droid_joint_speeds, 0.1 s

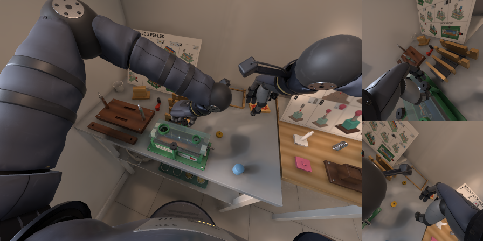R joints 113 55 -93 135 74 -89 83, 437 -180 241, 0 -1 -100, 100 -8 0, 36, tips 15 21 124, 24 73 125, 7 72 125, -10 40 66, -21 39 59. L joints 111 4 -115 106 89 -97 156, 449 30 117, 0 0 -100, -51 -86 0, 33, tips 15 -23 125, 24 -70 125, 6 -71 126, -10 -40 66, -22 -39 60. Torso joints 688. Base. Head 6 52. Camera 124 8 542, 61 7 -79, 11 -99 0

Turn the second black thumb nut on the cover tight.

[0.00, -0.03, 0.00, 0.00, 0.00, -0.01, 0.02, 0.62, 0.000, 0.000, 0.000, 0.000, 0.000, 0.000, 0.000, 0.000, 0.000, 0.000, 0.000, 0.000, 0.000, 0.000, 0.000, -0.07, -0.03, 0.03, -0.26, 0.33, -0.15, 0.45, 0.76, -0.005, -0.025, 0.000, 0.000, 0.026, 0.000, 0.005, 0.030, -0.005, 0.000, 0.000, 0.000, 0.000, 0.000, 0.000, 0.001, 0.000, 0.000, 0.00, 0.00, 0.00]
